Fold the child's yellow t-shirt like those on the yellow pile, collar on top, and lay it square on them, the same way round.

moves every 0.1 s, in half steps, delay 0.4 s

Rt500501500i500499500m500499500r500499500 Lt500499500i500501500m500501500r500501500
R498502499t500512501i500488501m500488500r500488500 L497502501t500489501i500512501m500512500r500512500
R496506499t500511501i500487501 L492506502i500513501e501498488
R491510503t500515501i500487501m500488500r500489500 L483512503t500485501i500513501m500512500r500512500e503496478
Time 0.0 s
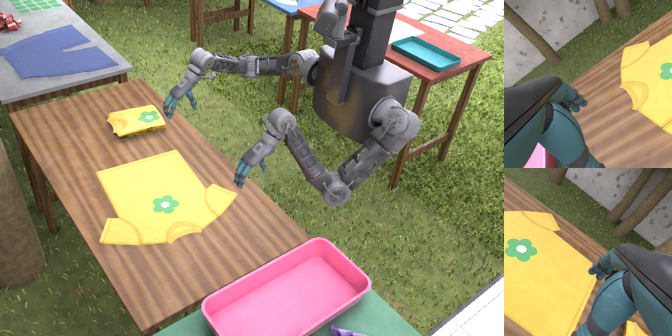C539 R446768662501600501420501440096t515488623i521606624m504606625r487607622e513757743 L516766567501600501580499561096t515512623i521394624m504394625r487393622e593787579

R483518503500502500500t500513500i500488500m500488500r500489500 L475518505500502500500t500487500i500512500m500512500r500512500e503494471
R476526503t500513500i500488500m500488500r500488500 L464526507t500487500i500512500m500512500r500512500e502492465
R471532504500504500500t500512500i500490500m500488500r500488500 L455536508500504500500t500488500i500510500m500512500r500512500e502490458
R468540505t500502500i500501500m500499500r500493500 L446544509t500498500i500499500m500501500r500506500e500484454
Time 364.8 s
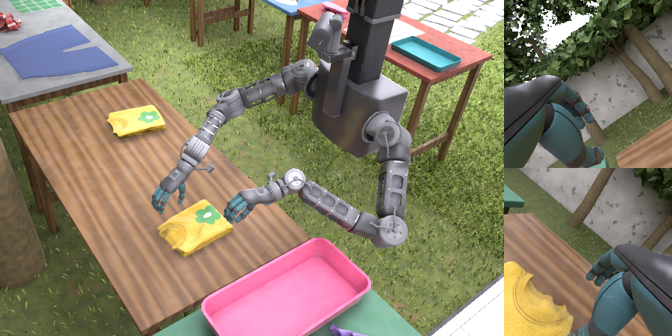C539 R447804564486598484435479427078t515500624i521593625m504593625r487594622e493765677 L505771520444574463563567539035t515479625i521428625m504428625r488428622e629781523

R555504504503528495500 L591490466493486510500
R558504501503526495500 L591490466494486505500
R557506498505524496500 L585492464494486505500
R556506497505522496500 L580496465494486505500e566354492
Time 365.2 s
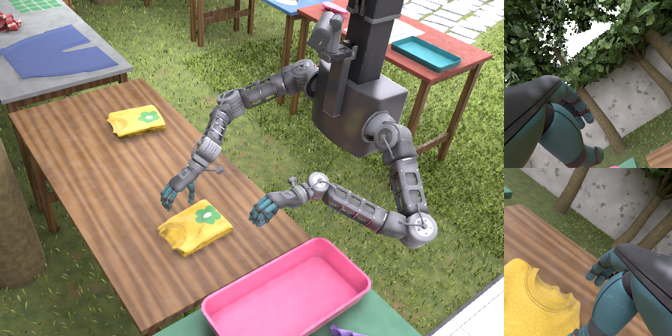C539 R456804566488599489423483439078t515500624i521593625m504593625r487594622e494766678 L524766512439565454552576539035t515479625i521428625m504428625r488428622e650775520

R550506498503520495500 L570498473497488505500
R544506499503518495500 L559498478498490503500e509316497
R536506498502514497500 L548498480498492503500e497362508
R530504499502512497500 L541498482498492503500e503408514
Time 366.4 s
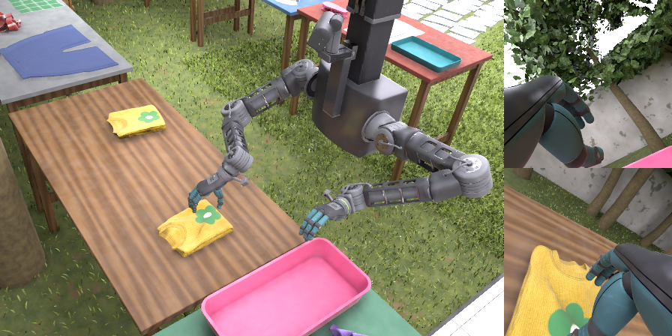C539 R479807566492600497406491467078t515500624i521593625m504593625r487594622e499771668 L558763498443556439538583541035t515479625i521428625m504428625r488428622e675716522

R500520500
R500526500
R499532502e501504503
R496534502
R496534502
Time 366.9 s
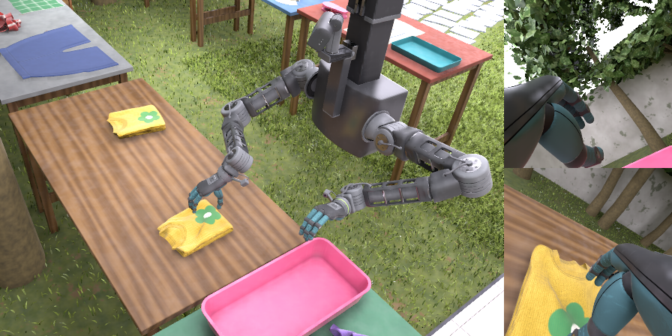C539 R479807566492600497406491467078t515500624i521593625m504593625r487594622e499772668 L558763498444556439538583541035t515479625i521428625m504428625r488428622e675716521

R497534501500502500500
R500536500
R500536500
R499532502
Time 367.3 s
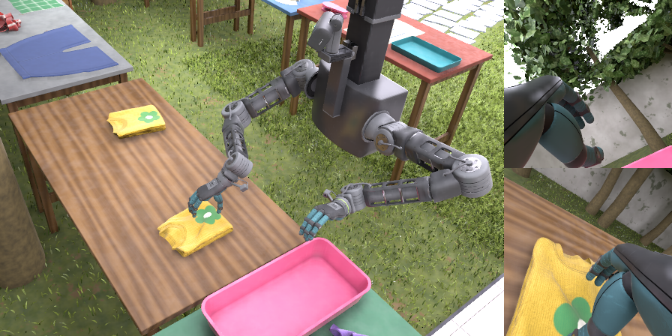C539 R478813567492600497406491468078t515500624i521593625m504593625r487594622e500773668 L558763498444556439538583541035t515479625i521428625m504428625r488428622e675716521

R497528501
R497522501
R500514500
R500506500
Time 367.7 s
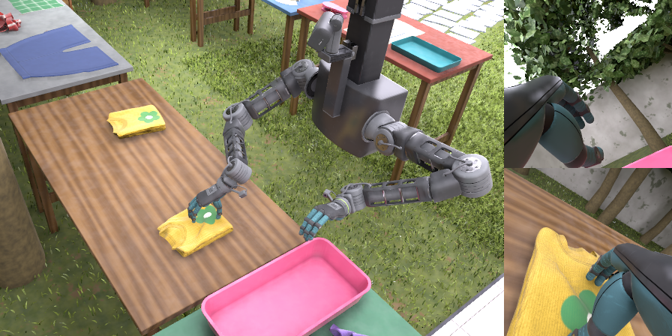C539 R478821567492600497405491469078t515500624i521593625m504593625r487594622e501776668 L558763498444556439538583541035t515479625i521428625m504428625r488428622e675716521

hold
hold
R500504500
R499506502
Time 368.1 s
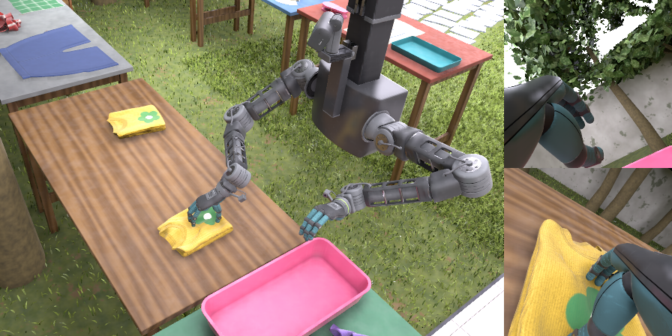C539 R478825567492600497405491469078t515500624i521593625m504593625r487594622e503778668 L558763498444556439538583541035t515479625i521428625m504428625r488428622e675716521

R498506503
R491504506500502500500t500500501m501500500
R484502513
R475502519
R465502527
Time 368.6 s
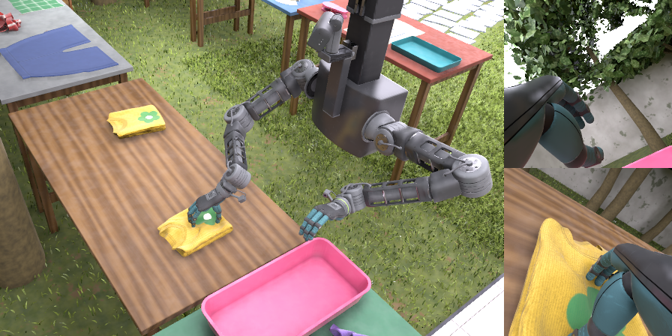C539 R478826567492600497405491469078t515500624i521593625m504593625r487594622e503778668 L558763498444556439538583541035t515479625i521428625m504428625r488428622e675716521

R457502531502502501500t499503500i500498500m499499500r500494500e485490526
R451502536t500509500i500494500m499497500
R443502541500502500500t500516501i499491501m499495500
R441502544500504500500t500515500i499492500m500495500r500497500
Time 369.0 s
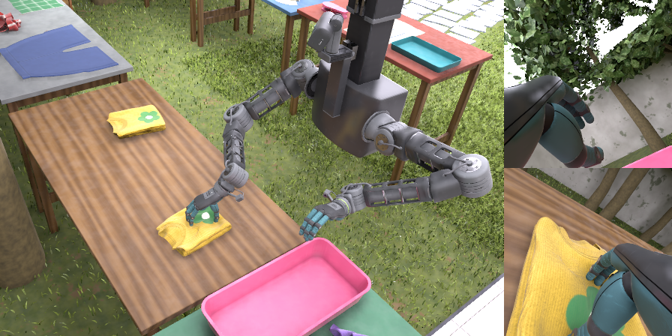C539 R475826569492600497405492469080t516499625i521593625m505593625r487594622e502778670 L558763498444556439538583541035t515479625i521428625m504428625r488428622e675716521

R441502544t499509500i500495500m500495500r500496500
R442502542t499502499r500495500
R440502541499502502500t499501499i500497500m500495500r500492500e487488533
R439502543t499500499r500493500
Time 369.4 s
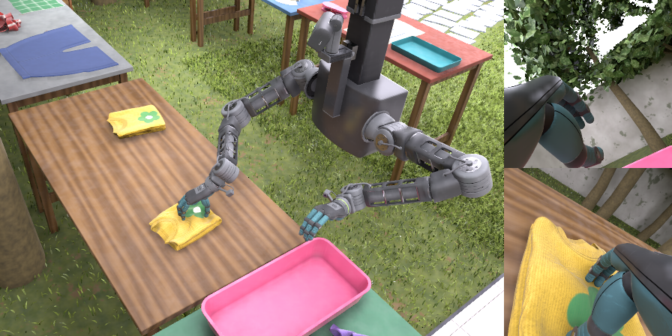C539 R465826576492600498405492470070t516505625i521588626m504591625r488588622e499776676 L558763498444556439538583541035t515479625i521428625m504428625r488428622e675716522

R439500543500504500500m500496500r500494500
R442502542500504500500i500498500m500497500r500496500
R443500541m500497500r500497500
R442502542
